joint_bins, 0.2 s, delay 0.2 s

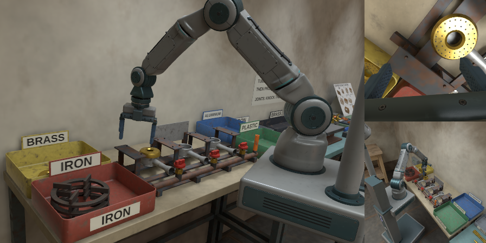R joints -24 41 -20 98 22 42 56, 602 90 104, 5 2 -100, -89 -45 -6, 100. Torso joints 574. Base. Camera -30 960 470, 44 -86 -26, -87 -48 9

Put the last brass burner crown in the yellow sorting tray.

130 126 127 131 127 128 126 233 128 128 128 128
